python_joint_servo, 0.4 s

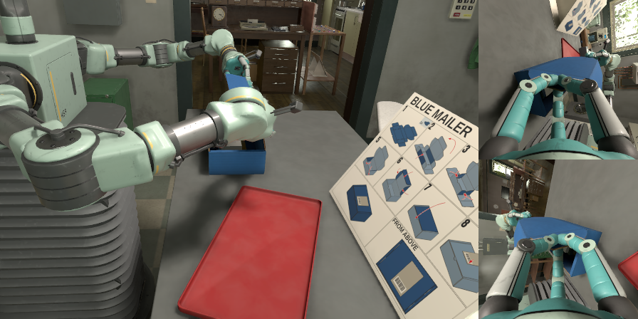R joints 90 52 -84 87 -55 54 -62, 603 -148 1010, 29 87 -40, -25 -33 -91, 0, tips 0 -6 146, 5 3 146, -9 5 146. L joints 78 52 -64 89 -73 63 -54, 599 156 1011, 30 -86 -40, 26 -33 91, 0, tips 0 5 146, 5 -3 146, -9 -5 146. Torso joints 247. Base. Camera 478 -897 1308, 9 88 -47, 100 -8 4
right.servo_j([1.577, 0.913, -1.467, 1.525, -0.964, 0.944, -1.077])
right.gripper.move(0.000)
right.move_thumb(0.000, -0.006, 0.146)
right.move_index(0.005, 0.003, 0.146)
right.move_middle(-0.009, 0.005, 0.146)
left.servo_j([1.360, 0.903, -1.111, 1.555, -1.268, 1.093, -0.943])
left.gripper.move(0.000)
left.move_thumb(0.000, 0.005, 0.146)
left.move_index(0.005, -0.003, 0.146)
left.move_middle(-0.009, -0.005, 0.146)
torso.move(0.247)
base.move(0.000, 0.000, 0.000)

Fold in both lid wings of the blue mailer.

right.servo_j([1.787, 0.970, -1.726, 1.760, -1.123, 0.646, -0.425])
right.gripper.move(0.025)
right.move_thumb(0.000, 0.014, 0.132)
right.move_index(-0.022, -0.013, 0.123)
right.move_middle(0.019, -0.011, 0.124)
left.servo_j([1.445, 0.978, -1.223, 1.793, -1.524, 0.902, -0.270])
left.gripper.move(0.025)
left.move_thumb(0.000, -0.017, 0.131)
left.move_index(-0.020, 0.012, 0.123)
left.move_middle(0.019, 0.011, 0.123)
